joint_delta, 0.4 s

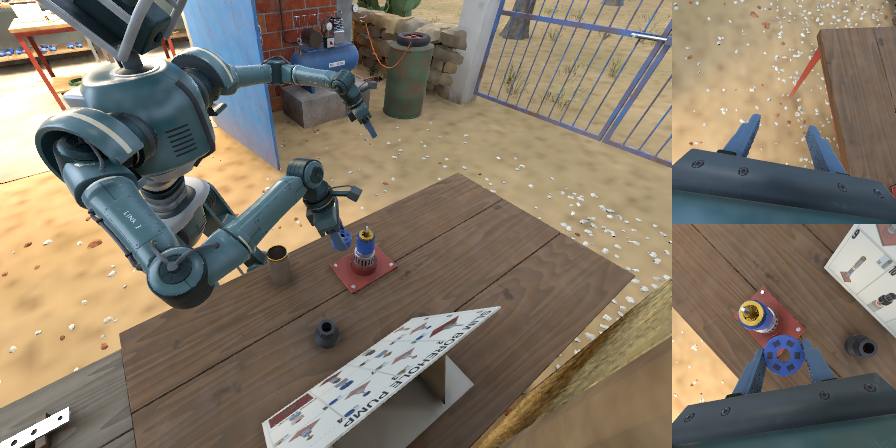R joints 68 34 -72 104 -123 87 52, 517 -111 172, 36 7 -93, 21 -98 1, 48. L joints 57 70 -57 100 -124 74 53, 533 441 195, 47 20 -86, 40 -91 1, 64. Torso joints 439. Base. Camera 603 -638 725, -14 71 -69, 98 18 -1

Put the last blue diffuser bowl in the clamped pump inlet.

R538424504415524498437490 B500500500
